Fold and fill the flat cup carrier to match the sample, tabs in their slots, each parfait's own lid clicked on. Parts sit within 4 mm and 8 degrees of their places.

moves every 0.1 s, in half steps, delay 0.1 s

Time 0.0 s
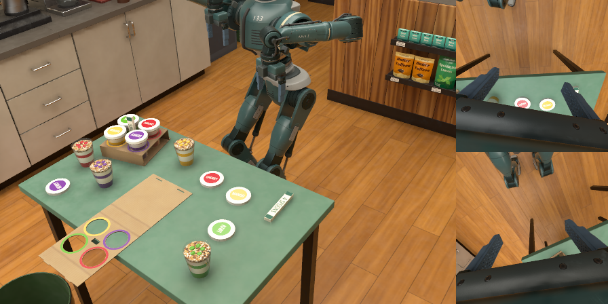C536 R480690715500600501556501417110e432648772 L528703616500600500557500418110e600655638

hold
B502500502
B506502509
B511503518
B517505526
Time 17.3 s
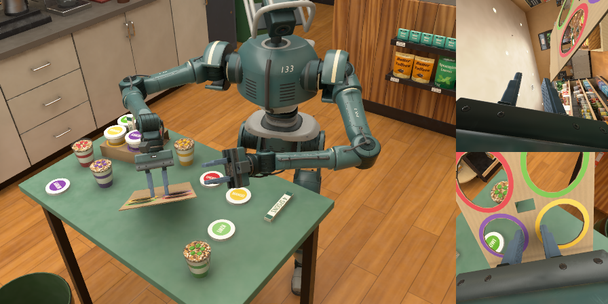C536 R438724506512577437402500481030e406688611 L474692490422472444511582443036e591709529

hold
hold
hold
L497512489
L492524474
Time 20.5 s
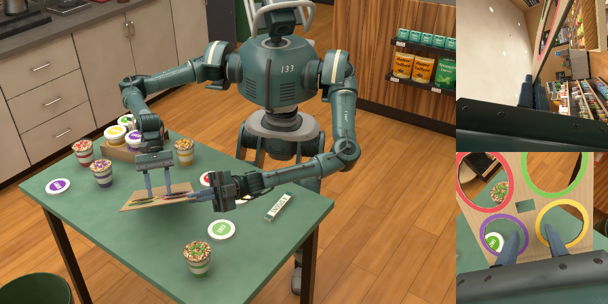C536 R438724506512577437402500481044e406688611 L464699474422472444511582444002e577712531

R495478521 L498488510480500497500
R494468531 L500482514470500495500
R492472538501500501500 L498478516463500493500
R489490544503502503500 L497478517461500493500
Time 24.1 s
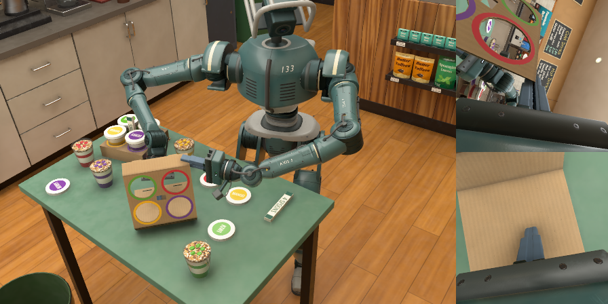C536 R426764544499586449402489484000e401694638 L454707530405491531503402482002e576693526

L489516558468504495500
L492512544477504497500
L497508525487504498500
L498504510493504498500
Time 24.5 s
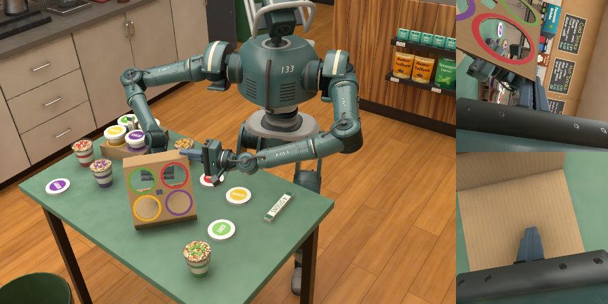C536 R426764543499586449402489484000e401694638 L451710541405501531499400502002e576692526

L500502503497504500500
hold
hold
R497500517 L500502503
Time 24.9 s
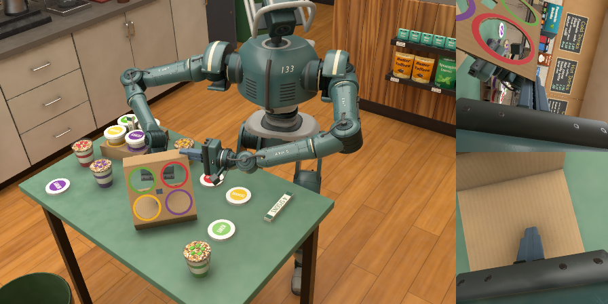C536 R426764543499586449402489484000e401694638 L451711541405502531499400503002e576692526

R493486537 L498502507
R489460558 L498502510497502500500
R488434572 L500504514497500500500
R491420572 L500506517497498500500
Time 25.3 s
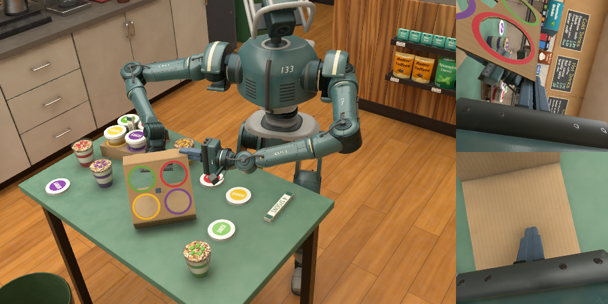C536 R425758552499587450402489484000e401691645 L451711543406502533499400504002e575691526

R499412562 L497506520496500498500
R503404550 L495506521494500500500
R505398543 L497508523494500500500
R508396537 L497512525494500500500
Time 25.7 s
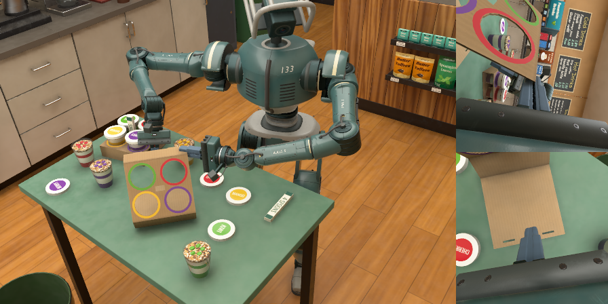C536 R424739565499587450402489484000e404683663 L450712547406503533499400506002e575693526

R509396530503500500500 L495516530493500498500
R514396517507500499500 L492526541489500497500
R520398500511500497500 L490536551483500497500
R527416474518500499500 L490550556480500497500
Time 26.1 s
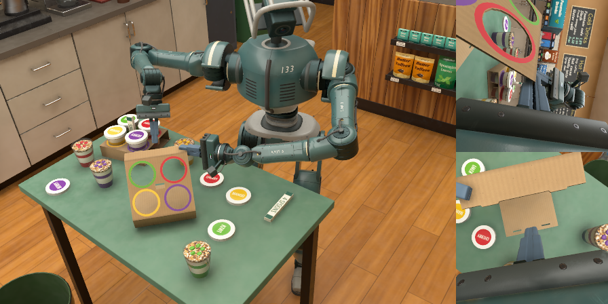C536 R427717570499588453402490483000e406681668 L449717555406507533498401513002e574698527

R534442446523500501500e469498358 L489556558477500497500
R537480423524500499500e482494343 L490558548479500495500
R537512412527500499500e498494344 L492554541482500495500
R536532407525500501500 L494554534482500495500
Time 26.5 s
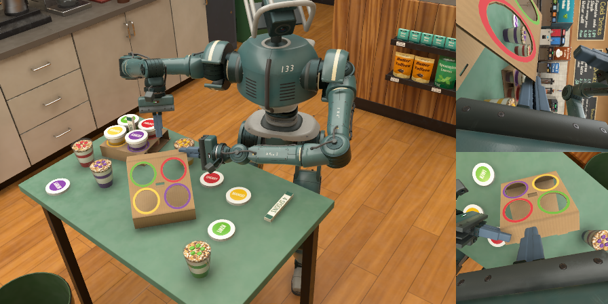C536 R434707558500595468402494482000e400681642 L447728566406514531495404528002e570708531

R536542410525500501500 L495550530483500497500
R534562426524502502500 L497546523486500497500
R530580441521502505500 L497542517489498497500
R527590455518500505500 L497534514490500498500
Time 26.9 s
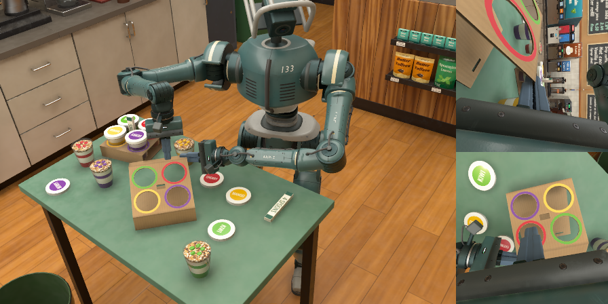C536 R441718541498599487402496482000e405682613 L446739572406520529493408539002e568715534

R523590464517500503500 L498530513490500498500
R519572474513500502500 L498522507
R512548483507500502500 L498516504496500498500
R506522492
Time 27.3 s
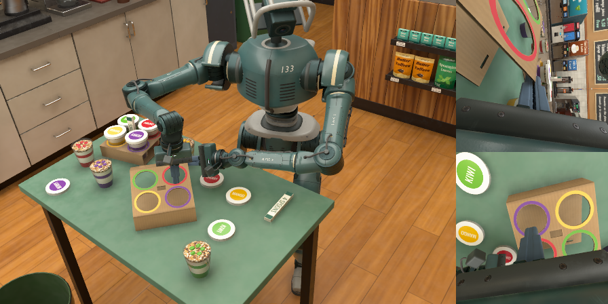C536 R446735534496600499402496481000e411688600 L445745574407522528492411544002e567720537

R500506497501500501500
R500500500
hold
R500502500
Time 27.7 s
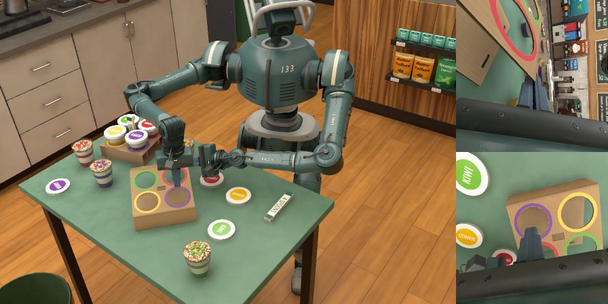C536 R446737533495600500402495481000e412689598 L445745574407523528492411545002e567720537

R499516499
R499534496
R496558493 L499502499
R495574491
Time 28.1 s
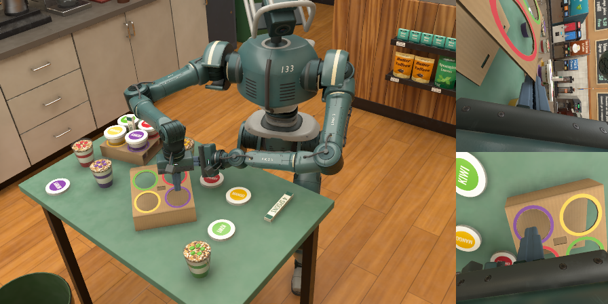C536 R446742533495600500402495481000e412690598 L445745574407523528491411545002e567720537

R494580494
R496574496 L497500500
R496560498
R497548500
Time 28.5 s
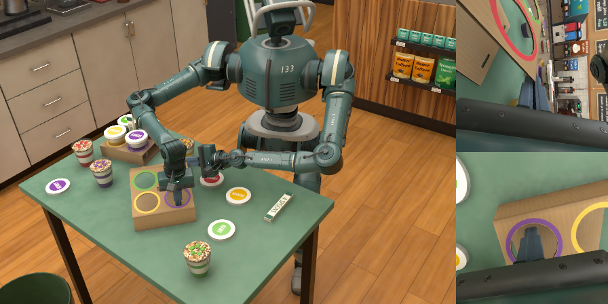C536 R445758531495600500402496481000e413697598 L445745574407523528491411545002e566719537

R499538499
R501528499 L500502500497500500500
R500518500 L500508497490500498500
R500510500 L500514494483500497500
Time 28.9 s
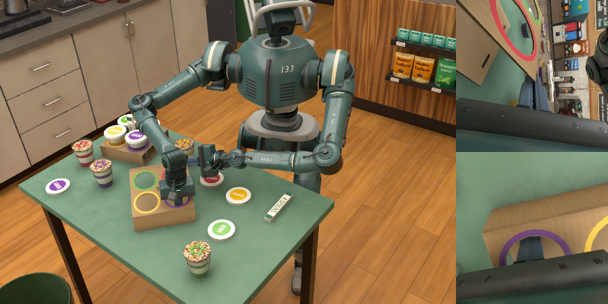C536 R445765531495600500402495481000e414701598 L445745574407524528491412546002e566719537

R499510501 L502514493482500498500
L502514493484500498500
R499508501500500500500
hold
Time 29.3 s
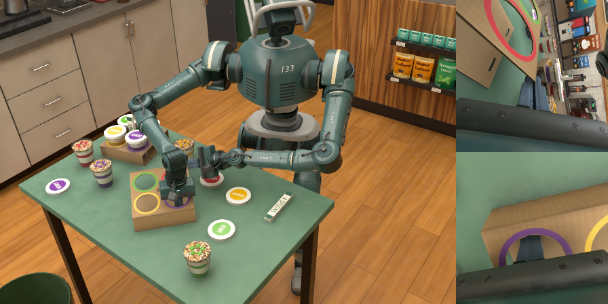C536 R445765531496600499402495481000e414701598 L445748573407529525490418556002e565717536

hold
L502504496492498500500
R499510501 L500508494484498498500
L500512492475500497500
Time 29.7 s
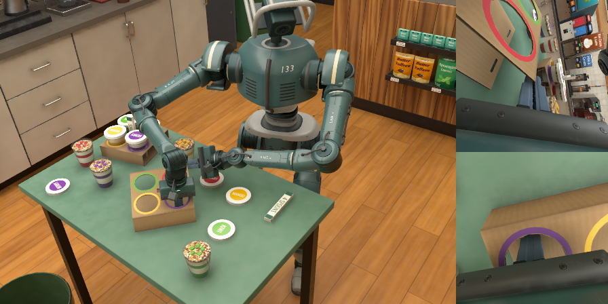C536 R445765531496600499402495481000e414701599 L445749573408530524489420559002e565717536

R499512501500502500500 L502514490465500495500
L502514490461500493500
L500516489462500495500e486482497
R499514501 L502516487463500493500e484484498
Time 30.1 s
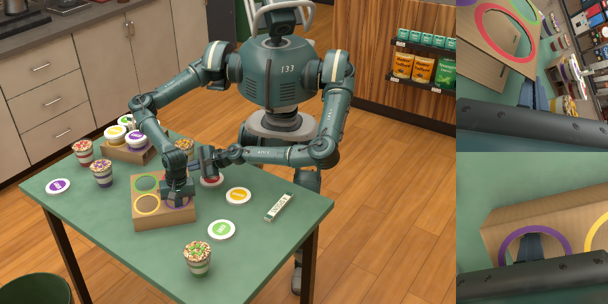C536 R445765531496600498402495482000e414701599 L446751571409539515486438577002e562712534

Re500496497 L502514487463500493500
L502516487461500493500
L502518487461500493500
L502516487461500493500
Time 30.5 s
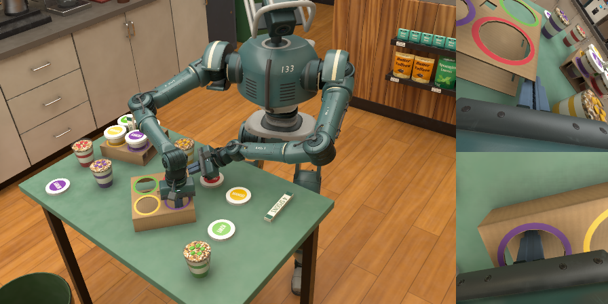C536 R445765531496600498402495482000e414700598 L446755569411546503483462591002e559708534

L502514487463500493500
L502514487463500493500
L502514487463500493500
L502512490472500494500
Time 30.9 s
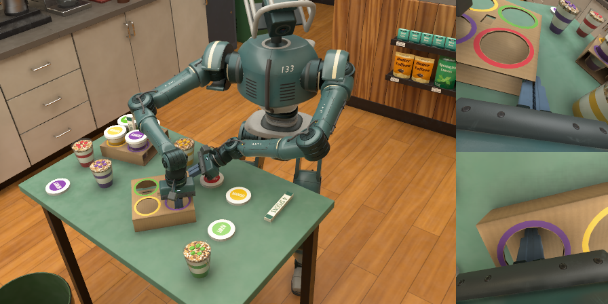C536 R445765531496600498402495482000e414700598 L447757566414550490482489598002e553704535

L500510492482500495500
L500512494
L500514497
L500512497
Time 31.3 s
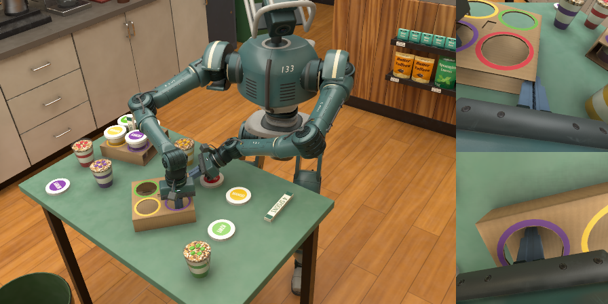C536 R445765531496600498402495482000e414700598 L447760565415550484482500598002e550702536

L500510494499500499500
L502510493
L500510492
L500512489
L502512487
L500516489
L500520489
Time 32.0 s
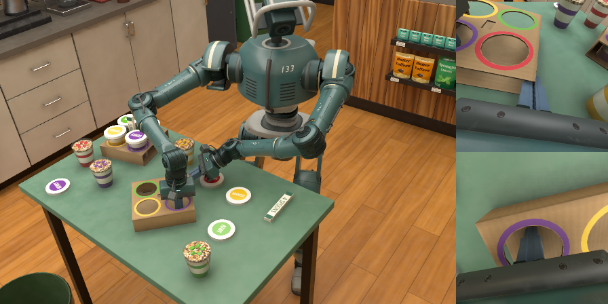C536 R445765531496600498402495482000e414700598 L447760565415550485483500598002e551703536

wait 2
L502512490
L502506490
L502504487499498499500
L502504487
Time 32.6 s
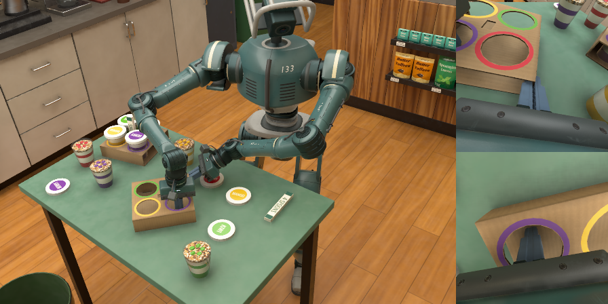C536 R445765531496600498402495482000e414700598 L447760565415550485482500598002e551703536

L502504490
L500502492
L500502489
hold
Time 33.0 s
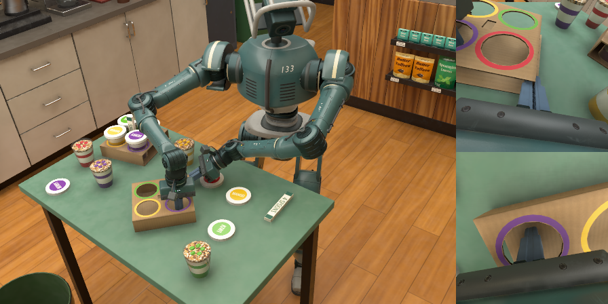C536 R445765531496600498402495482000e414700598 L447760564415550485482500598002e551703536

L500502489
L500502486
L500506489
L500510489
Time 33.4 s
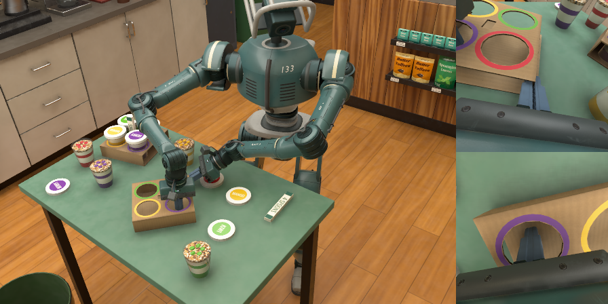C536 R445765531496600498402495482000e414700598 L447760563415550485483500599002e552702535

L499512490
hold
hold
L500506494500498500522
L500502497500500500500
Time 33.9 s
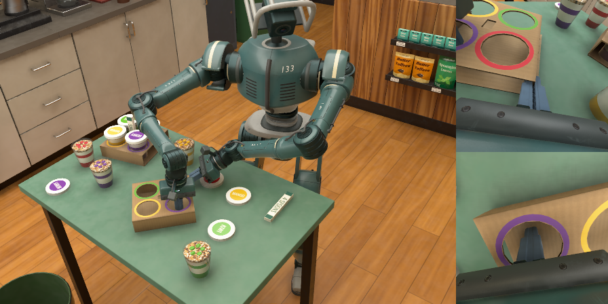C536 R445765531496600498402495482000e414700598 L447760564415550485483500599002e552703536

R498502504 L500500497
R500486506 L500496503
R501458504 L510494502
R503432500 L524490499500498500500
